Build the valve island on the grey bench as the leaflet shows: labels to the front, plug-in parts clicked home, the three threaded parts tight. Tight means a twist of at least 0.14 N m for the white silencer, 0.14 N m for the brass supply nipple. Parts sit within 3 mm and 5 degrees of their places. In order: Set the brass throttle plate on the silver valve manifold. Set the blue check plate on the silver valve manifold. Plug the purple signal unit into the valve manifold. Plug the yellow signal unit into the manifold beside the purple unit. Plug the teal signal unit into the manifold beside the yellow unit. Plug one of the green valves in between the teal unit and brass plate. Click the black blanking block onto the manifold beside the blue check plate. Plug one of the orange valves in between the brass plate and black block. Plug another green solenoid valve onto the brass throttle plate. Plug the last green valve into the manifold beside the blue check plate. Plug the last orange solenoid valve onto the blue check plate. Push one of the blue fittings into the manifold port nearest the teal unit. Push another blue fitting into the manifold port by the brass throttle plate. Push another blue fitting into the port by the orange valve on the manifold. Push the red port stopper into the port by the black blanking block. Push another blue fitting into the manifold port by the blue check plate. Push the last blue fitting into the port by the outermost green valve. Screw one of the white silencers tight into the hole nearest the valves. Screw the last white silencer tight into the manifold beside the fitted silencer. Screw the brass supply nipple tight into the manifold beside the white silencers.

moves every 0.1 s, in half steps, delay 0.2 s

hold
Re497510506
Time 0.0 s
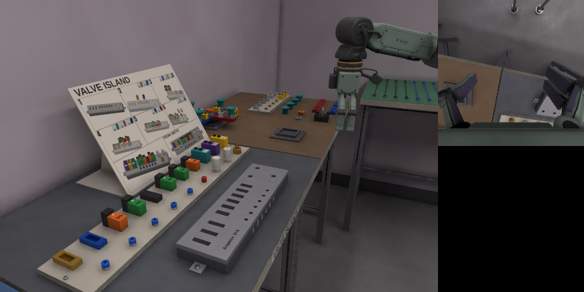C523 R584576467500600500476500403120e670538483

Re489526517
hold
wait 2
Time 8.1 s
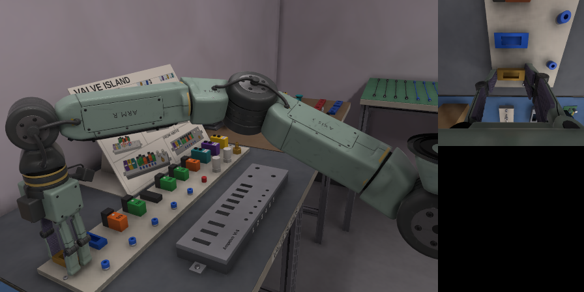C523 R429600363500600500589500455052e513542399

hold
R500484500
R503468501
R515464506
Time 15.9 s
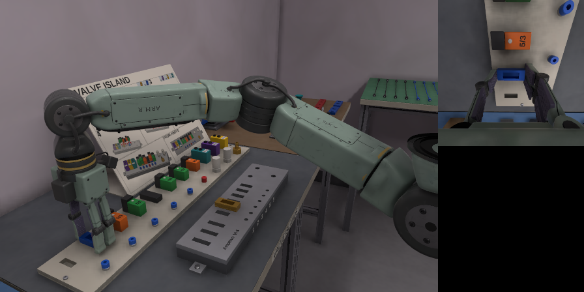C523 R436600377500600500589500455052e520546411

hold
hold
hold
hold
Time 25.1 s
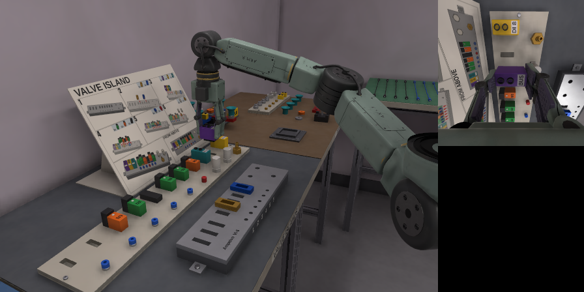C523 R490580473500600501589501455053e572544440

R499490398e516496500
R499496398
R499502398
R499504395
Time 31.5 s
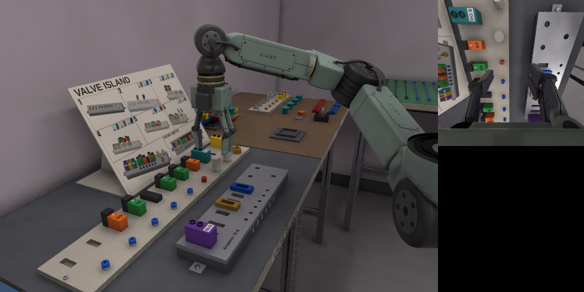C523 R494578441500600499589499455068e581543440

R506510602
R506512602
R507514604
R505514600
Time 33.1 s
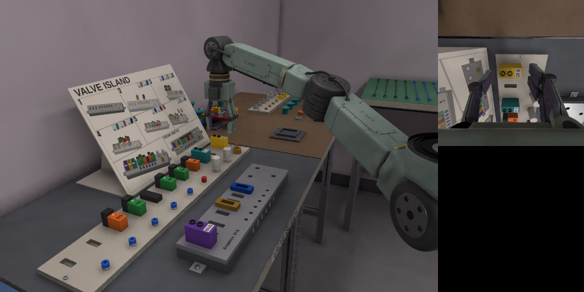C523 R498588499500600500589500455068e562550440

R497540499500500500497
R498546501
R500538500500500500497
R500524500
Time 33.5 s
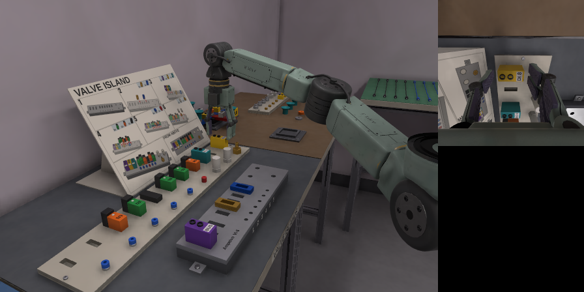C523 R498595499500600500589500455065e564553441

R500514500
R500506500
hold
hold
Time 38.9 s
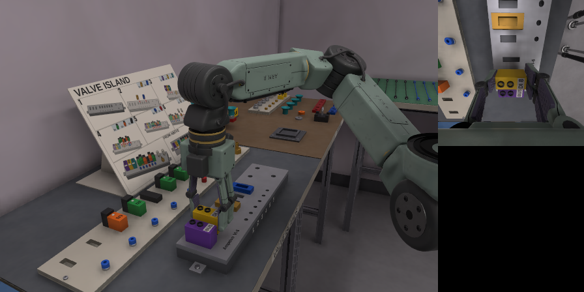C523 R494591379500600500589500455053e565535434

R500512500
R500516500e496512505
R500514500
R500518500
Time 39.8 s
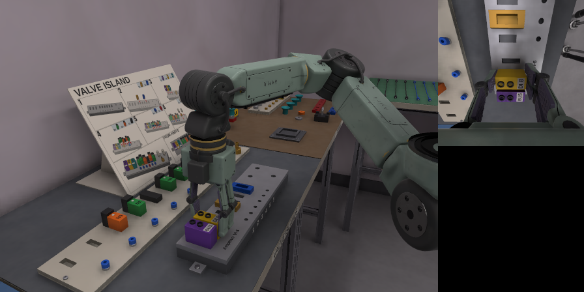C523 R494593379500600500589500455053e565536435

hold
hold
R500496500500500500510
hold
hold
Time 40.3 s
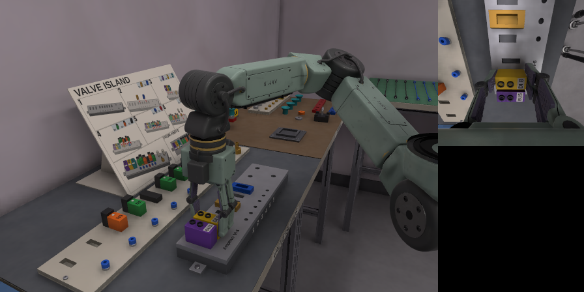C523 R494593379500600500589500455053e565536435

hold
R500500500
hold
R500490500
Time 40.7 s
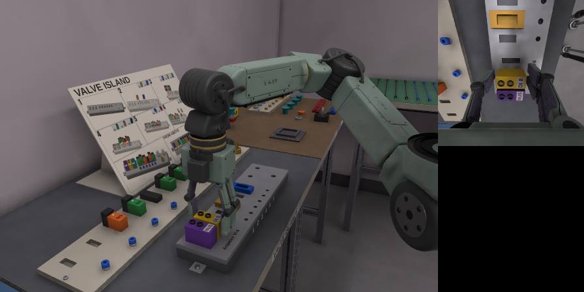C523 R494593379500600500589500455063e565536435

R500474500
R500458504
R498446513
R496448534
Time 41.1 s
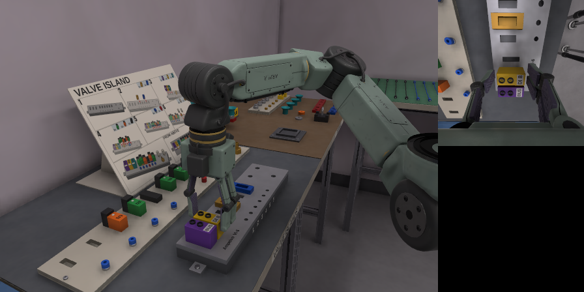C523 R494587380500600500589500455063e566534434

R494460563
R492472584500500500505e525514512
R490482599e525522516
R490492602e521520513
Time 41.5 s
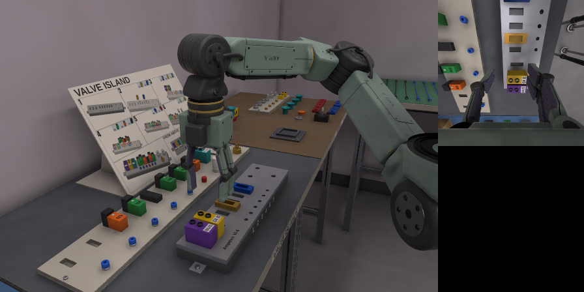C523 R493578390500600500589500455063e569532434

R489498604e520518512
R489502604e515518510
R490504606e509518509
R491506603e505518509
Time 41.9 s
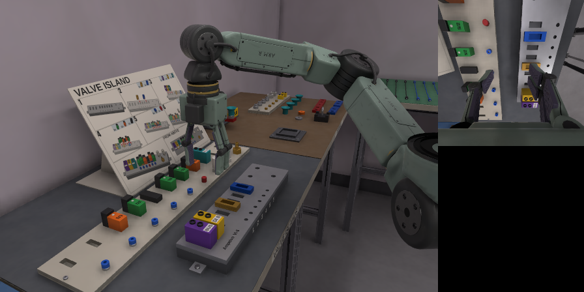C523 R490577415500600499589500455068e575538438

R490510606
R491512603
R490514602
R489516604
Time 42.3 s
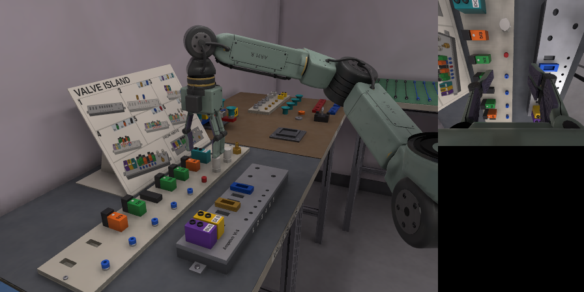C523 R488578438500600499589500455068e575542439

R490518602
R489518593
R491520583
R491520567
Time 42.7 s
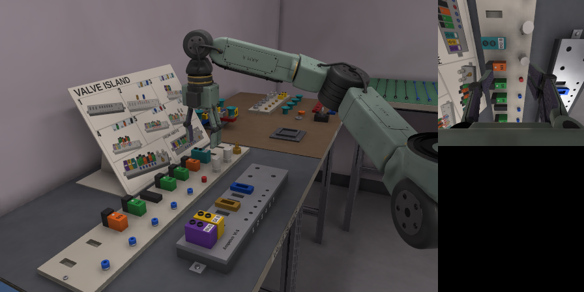C523 R486581457500600499589499455068e572544440

R492520552
R493518533
R496518518
R498512505
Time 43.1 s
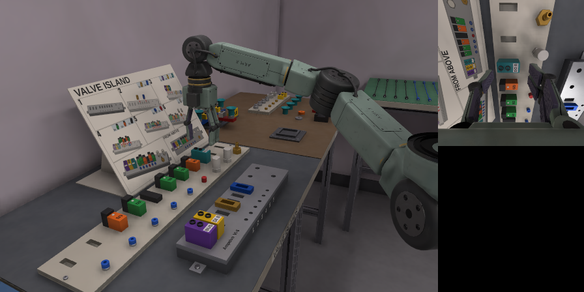C523 R484586471500600499589500455068e566548440

hold
hold
hold
R498520501
R498540501500500500497
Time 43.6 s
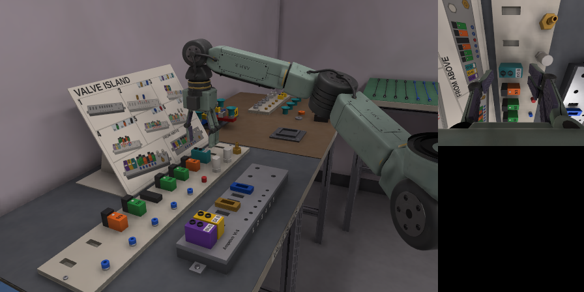C523 R484588472500600500589500455068e566548440

R500548500
R500540500500500500496
R500526500
R500514500
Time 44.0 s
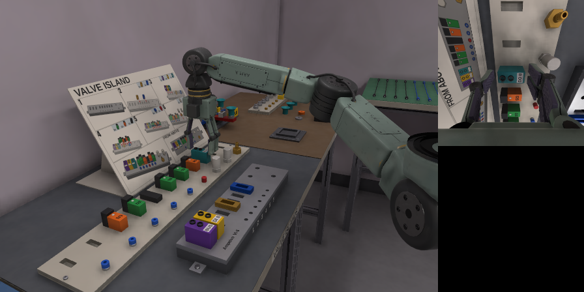C523 R484596472500600500589500455064e568553442

hold
hold
R500500500500500500480
hold
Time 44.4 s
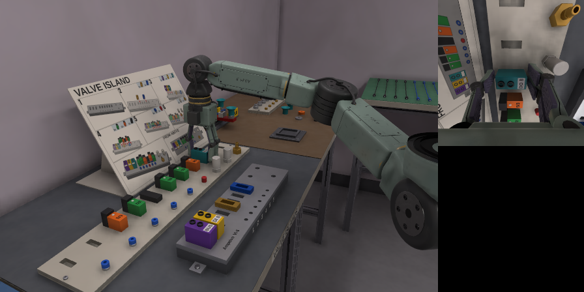C523 R484598472500600500589500455064e568553442

hold
hold
hold
hold
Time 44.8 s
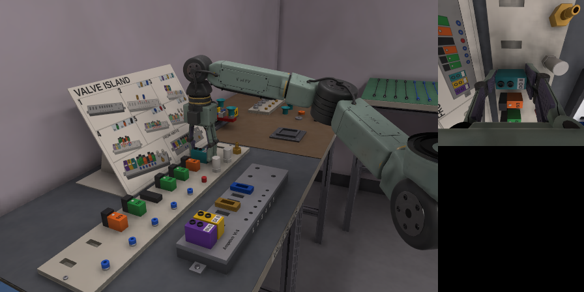C523 R484598472500600500589500455054e568553442

hold
hold
R500482500
R501462497
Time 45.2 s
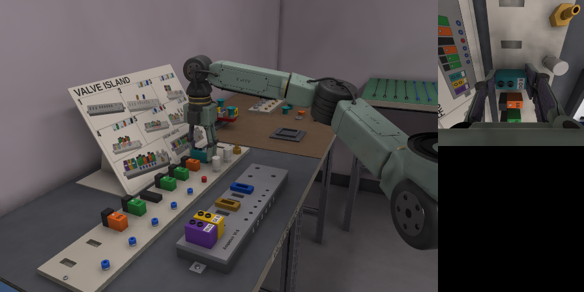C523 R484598472500600500589500455053e568553442

R502440483
R504432466
R508434441
R513448415e525476495
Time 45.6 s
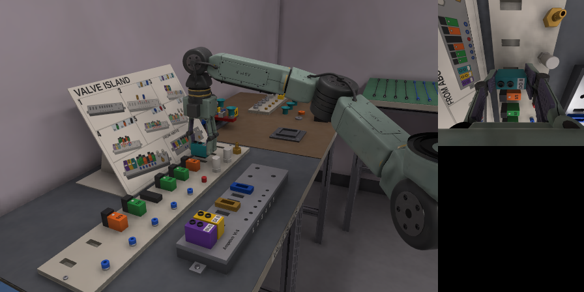C523 R484589470500600500589500455053e568548440

R515462403e529482498
R516476400
R516484396
R516490393
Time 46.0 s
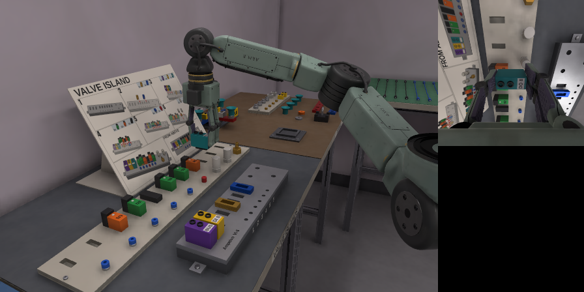C523 R487579454499600501589501455053e573544440

R516494396
R514498392
R515502391
R516504393e495492496
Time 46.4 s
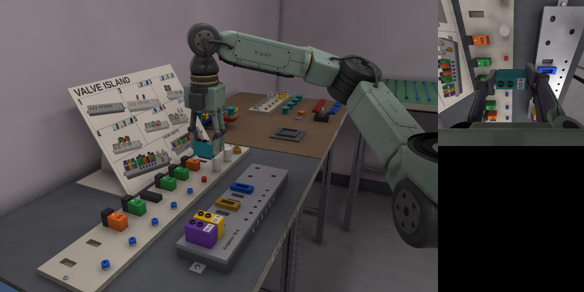C523 R490576431500600501589501455053e577540439

R515508394
R514512397
R513512408
R512514418
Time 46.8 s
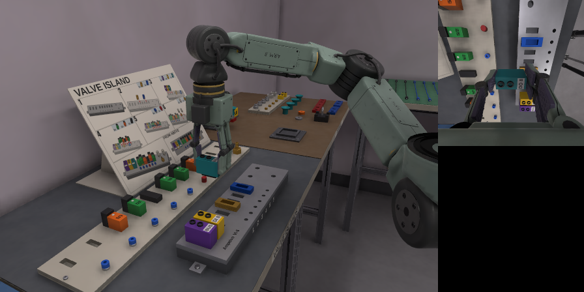C523 R494577407500600501589501455053e577537437

R508516436
R505518451
R504518470
R502516487
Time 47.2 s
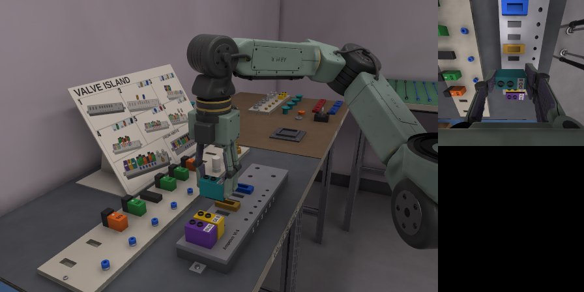C523 R497581389500600500589500455053e573533435

R501508497
hold
hold
R500510500e496510505
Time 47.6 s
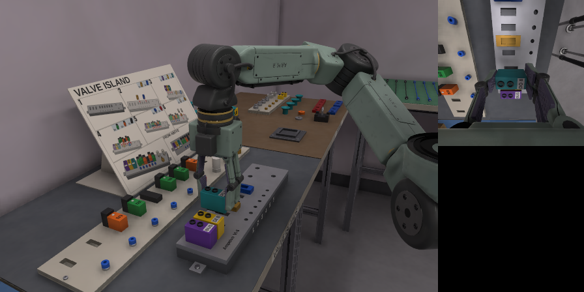C523 R497584386500600500589500455053e572534435

R499522498
R499528498
R500528500
R501522502
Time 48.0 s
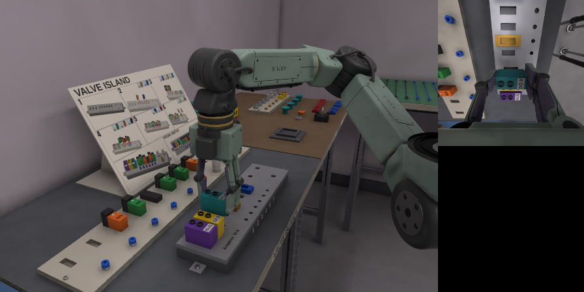C523 R497586386500600500589500455053e572535436

R500514500
R500510500
R500510500
R500512500
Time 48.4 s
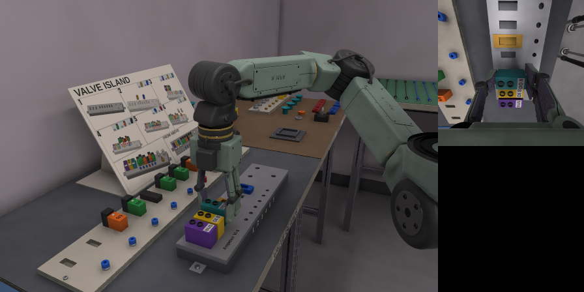C523 R497591386500600500589500455053e572537437

R500514500
R500514500
R500518500
hold
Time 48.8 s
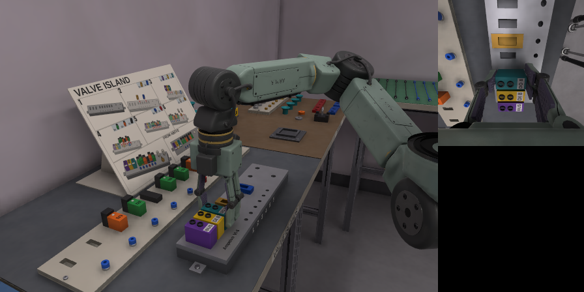C523 R497593386500600500589500455053e572538437

hold
R500508500
R500498500
R500496500
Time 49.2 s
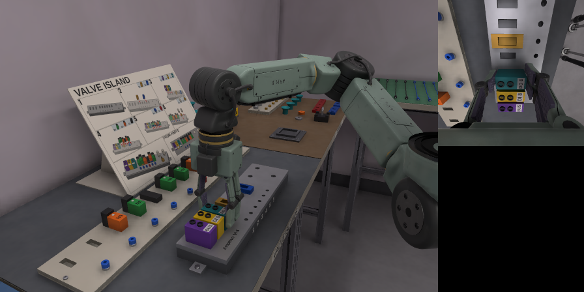C523 R497593386500600500589500455053e571538437

hold
hold
R500496500500500500510
hold
hold
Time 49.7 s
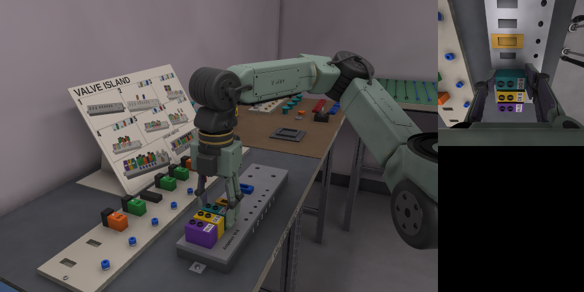C523 R497593386500600500589500455053e572538437

hold
R500500500
hold
R500492500
R500476500
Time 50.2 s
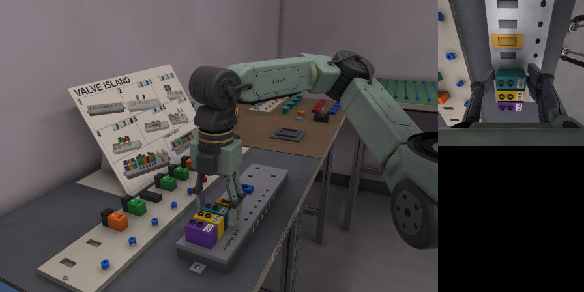C523 R497593386500600500589500455063e572537437

R496458502
R492442502e494482489
R475442509500500500503e482484487
R451452518e465486485
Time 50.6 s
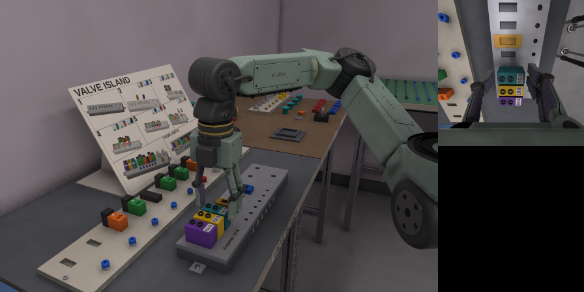C523 R497587386500600500589500455063e572535436

R430468527e447490483
R414482531e438496482
R409496534e433506482
R407506535
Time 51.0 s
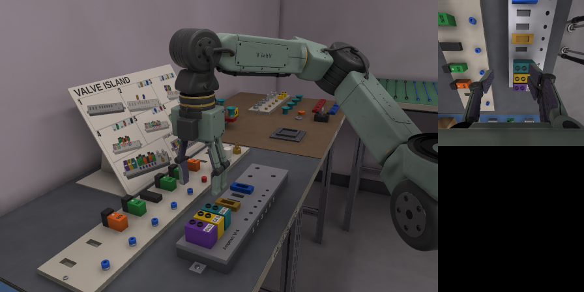C523 R487577390500600499589500455066e565532433

R410516536
R412524535
R419530531
R434534525
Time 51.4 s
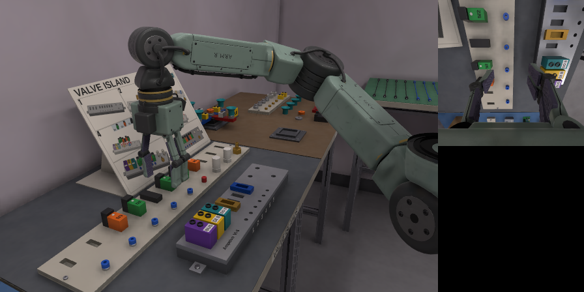C523 R465578398501600499589499455066e546536427

R451534518
R464536513
R480532509
R491522505
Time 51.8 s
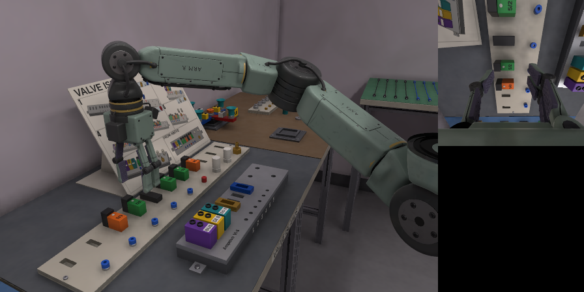C523 R453584403501600499589499455066e538539425

R498514501
hold
R500502500
hold
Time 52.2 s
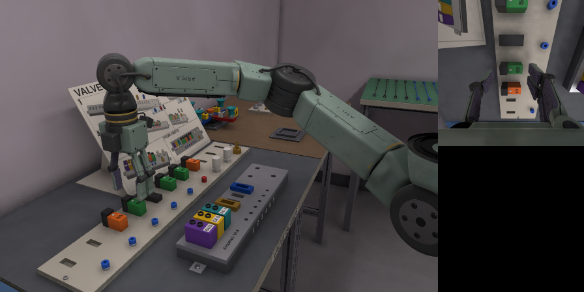C523 R450589404500600500589500455066e537542425

hold
R500512500
R500526500500500500497
R500530500
R500526500500500500497
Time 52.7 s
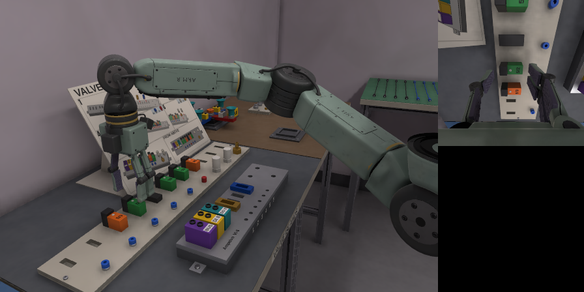C523 R450590404500600500589500455066e537542425

R500516500
R500510500
hold
hold
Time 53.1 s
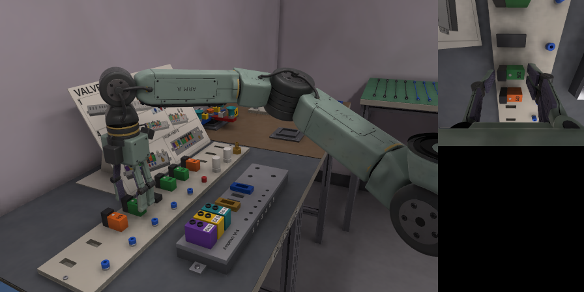C523 R450596404500600500589500455062e537545426

R500500500500500500480
hold
hold
hold
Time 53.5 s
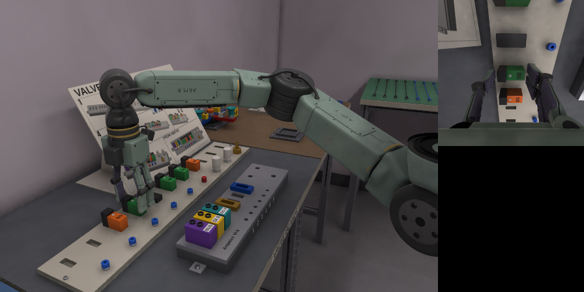C523 R450596404500600500589500455059e537545426

hold
hold
hold
hold
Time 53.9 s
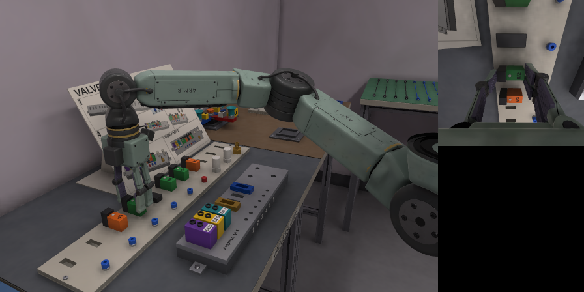C523 R450596404500600500589500455051e537545426

R500484500
R502466499
R514456497
R533454493
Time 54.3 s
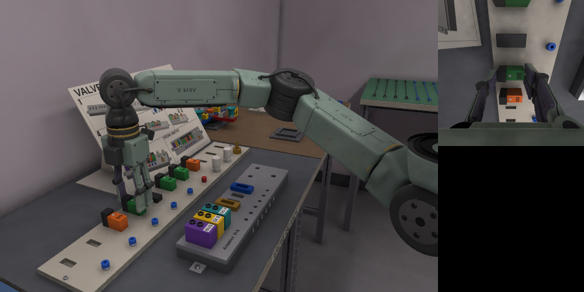C523 R450594404500600500589500455051e537543426

R556454490e543476515
R574454485e557476521
R584458483e566474521
R591462482e572476520
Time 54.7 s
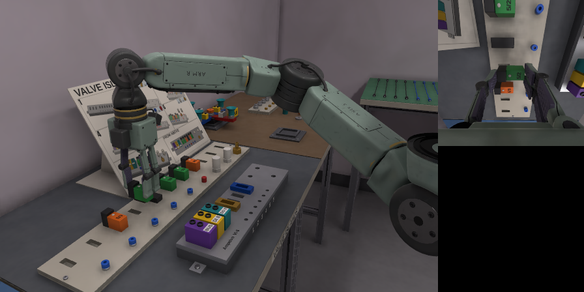C523 R457585402499600500589501455051e543539427

R592470481e571480518
R597478481e576484518
R592492481e573494517
R591506482e570502516
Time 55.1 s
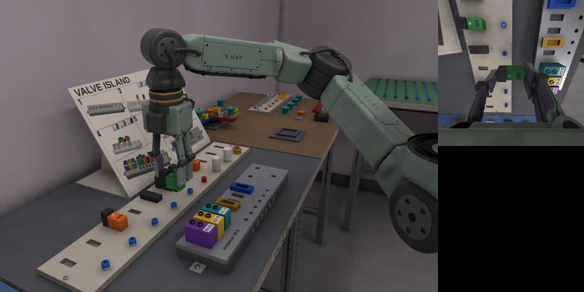C523 R479576398499600500589501455051e563533433

R575524486e559510516
R555536488e542516514
R530542493
R514540497
